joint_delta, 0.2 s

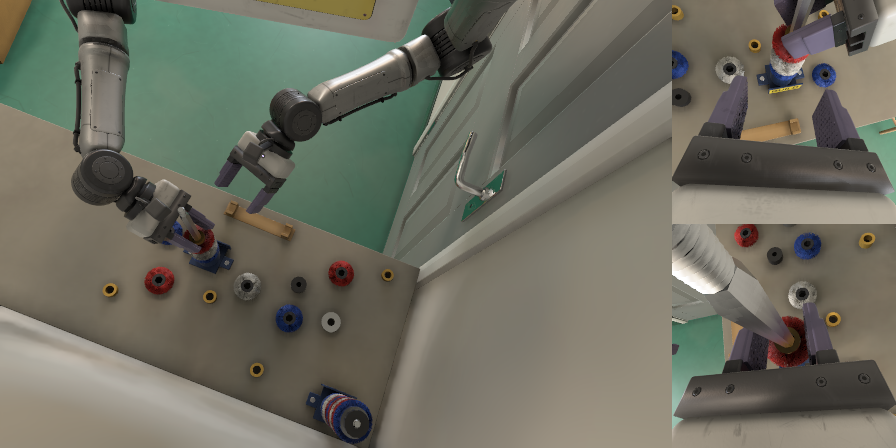R joints -29 14 -7 115 64 -61 102, 247 -118 147, 25 80 -55, 95 -31 0, 37. L joints -30 13 -55 115 132 35 37, 165 -56 168, 69 -48 -55, -57 -82 0, 67. Torso joints 562. Base. Camera 459 55 841, -36 9 -93, -9 99 13

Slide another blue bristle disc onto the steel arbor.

R497505505503506499498500 L500499500500500500500500 B500500500
